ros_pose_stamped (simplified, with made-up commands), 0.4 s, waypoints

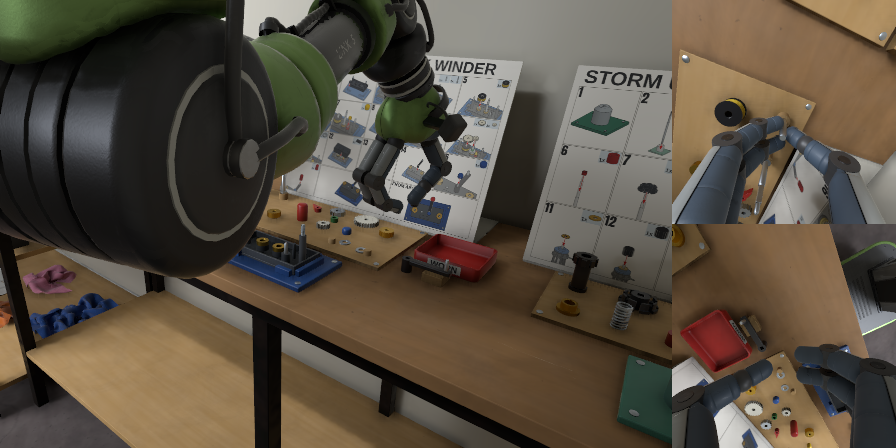R 452 -174 111, 0 0 -100, -92 39 0, 21, tips 0 -20 129, 12 18 130, -12 19 130. L 618 219 46, 0 0 -100, 96 26 0, 0, tips 0 9 146, 12 -9 148, -12 -5 147. Base. Camera -50 -405 302, 78 51 -37, 56 -83 5
right_pose: {position: {x: 0.4522, y: -0.1745, z: 0.1105}, orientation: {x: 0.552, y: -0.834, z: -0.001, w: 0.002}}
right_gripper: {position: 0.0213}
right_thumb: {thumb_x: 0.0000, thumb_y: -0.0197, thumb_z: 0.1291}
right_index: {index_x: 0.0115, index_y: 0.0184, index_z: 0.1303}
right_middle: {middle_x: -0.0115, middle_y: 0.0190, middle_z: 0.1302}
left_pose: {position: {x: 0.6185, y: 0.2191, z: 0.0463}, orientation: {x: 0.607, y: 0.795, z: 0.002, w: 0.001}}
left_gripper: {position: 0.0000}
left_thumb: {thumb_x: 0.0000, thumb_y: 0.0094, thumb_z: 0.1459}
left_index: {index_x: 0.0115, index_y: -0.0089, index_z: 0.1477}
left_middle: {middle_x: -0.0115, middle_y: -0.0050, middle_z: 0.1466}
base: {forward: 0.0000, left: 0.0000, turn_left: 0.000}

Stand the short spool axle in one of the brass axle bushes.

right_pose: {position: {x: 0.4523, y: -0.1746, z: 0.1104}, orientation: {x: 0.552, y: -0.834, z: -0.001, w: 0.002}}
right_gripper: {position: 0.0207}
right_thumb: {thumb_x: 0.0000, thumb_y: -0.0198, thumb_z: 0.1291}
right_index: {index_x: 0.0115, index_y: 0.0183, index_z: 0.1304}
right_middle: {middle_x: -0.0115, middle_y: 0.0191, middle_z: 0.1303}
left_pose: {position: {x: 0.6184, y: 0.2189, z: 0.0521}, orientation: {x: 0.607, y: 0.795, z: 0.002, w: 0.001}}
left_thumb: {thumb_x: 0.0000, thumb_y: 0.0029, thumb_z: 0.1431}
left_index: {index_x: 0.0115, index_y: -0.0018, index_z: 0.1442}
left_middle: {middle_x: -0.0115, middle_y: -0.0014, middle_z: 0.1445}
base: {forward: -0.0001, left: 0.0000, turn_left: 0.000}
